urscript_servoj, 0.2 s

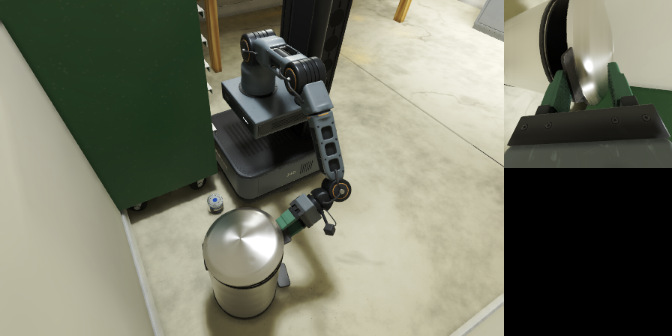R joints -85 73 66 -77 67 52, 274 563 424, 90 3 -43, 43 -12 90, 52. Torso joints 109. Camera 575 895 1198, -31 -57 -76, -88 47 1
servoj([-1.4919, 1.2678, 1.1511, -1.3448, 1.1748, 0.9095])
rq_move(114)
set_torso([0.109])

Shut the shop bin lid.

servoj([-1.4989, 1.3622, 1.0613, -1.3299, 1.1833, 0.9077])
